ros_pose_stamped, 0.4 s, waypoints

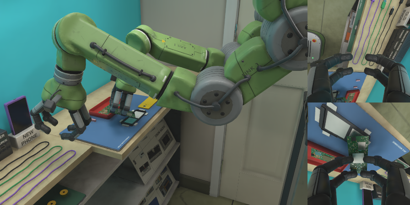R 487 25 906, 33 19 -93, -56 83 -3, 19, tips 19 -18 132, 18 17 131, -18 10 129, -18 -11 129. L 475 293 977, 32 8 -95, 90 28 32, 25, tips 18 21 131, 18 -21 131, -18 -20 131, -18 21 131. Camera 13 702 1325, 40 -81 -43, -90 -43 -2
right_pose: {position: {x: 0.4874, y: 0.0255, z: 0.9064}, orientation: {x: -0.290, y: 0.938, z: 0.041, w: 0.187}}
right_gripper: {position: 0.0194}
right_thumb: {thumb_x: 0.0185, thumb_y: -0.0182, thumb_z: 0.1316}
right_index: {index_x: 0.0184, index_y: 0.0173, index_z: 0.1314}
right_middle: {middle_x: -0.0184, middle_y: 0.0103, middle_z: 0.1286}
right_ring: {ring_x: -0.0184, ring_y: -0.0108, ring_z: 0.1287}
left_pose: {position: {x: 0.4754, y: 0.2928, z: 0.9768}, orientation: {x: 0.587, y: 0.793, z: 0.126, w: 0.106}}
left_gripper: {position: 0.0254}
left_thumb: {thumb_x: 0.0184, thumb_y: 0.0207, thumb_z: 0.1307}
left_index: {index_x: 0.0184, index_y: -0.0207, index_z: 0.1308}
left_middle: {middle_x: -0.0184, middle_y: -0.0204, middle_z: 0.1307}
left_ring: {ring_x: -0.0184, ring_y: 0.0209, ring_z: 0.1308}

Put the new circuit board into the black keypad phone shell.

right_pose: {position: {x: 0.4669, y: 0.0015, z: 0.9042}, orientation: {x: -0.555, y: 0.821, z: 0.010, w: 0.137}}
right_gripper: {position: 0.0045}
right_thumb: {thumb_x: 0.0185, thumb_y: -0.0122, thumb_z: 0.1283}
right_index: {index_x: 0.0184, index_y: 0.0084, index_z: 0.1269}
right_middle: {middle_x: -0.0184, middle_y: 0.0083, middle_z: 0.1279}
right_ring: {ring_x: -0.0184, ring_y: -0.0088, ring_z: 0.1279}
left_pose: {position: {x: 0.4754, y: 0.2927, z: 0.9768}, orientation: {x: 0.587, y: 0.793, z: 0.126, w: 0.106}}
left_index: {index_x: 0.0184, index_y: -0.0208, index_z: 0.1308}
left_middle: {middle_x: -0.0184, middle_y: -0.0204, middle_z: 0.1306}
left_ring: {ring_x: -0.0184, ring_y: 0.0210, ring_z: 0.1312}
